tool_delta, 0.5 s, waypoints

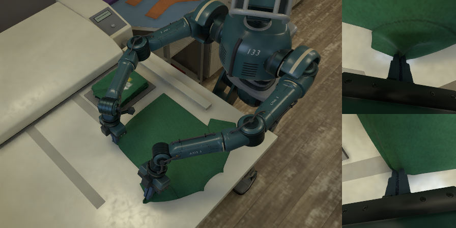R -277 1125 712, -5 100 -3, 70 1 -71, 3. L -134 1123 469, -29 91 -28, 71 1 -71, 3. Base. Camera 2040, -4 80 59, 100 5 0

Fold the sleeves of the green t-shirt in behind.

R503501491500493500498 L494500468500499500497
